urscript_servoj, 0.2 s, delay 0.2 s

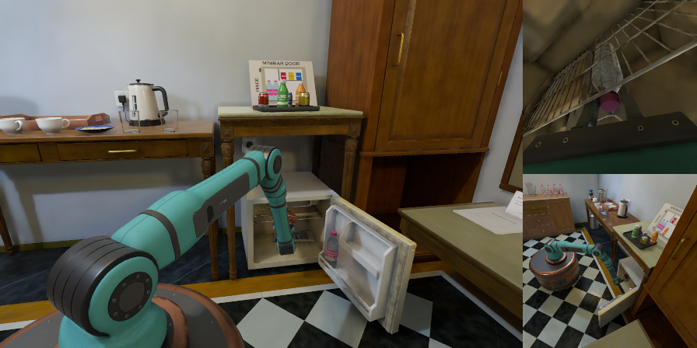R joints -6 77 81 -29 -90 34, 1058 221 301, 76 57 32, -66 66 37, 37. Base. Camera -82 -449 967, 77 55 -31, 58 -81 0
servoj([-0.1112, 1.3448, 1.4177, -0.5080, -1.5693, 0.5909])
rq_move(169)
set_base([0.000, 0.000, 0.0000])

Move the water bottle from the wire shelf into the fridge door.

servoj([-0.1109, 1.3436, 1.4201, -0.5081, -1.5683, 0.5923])
rq_move(192)
set_base([0.000, 0.000, -0.0002])
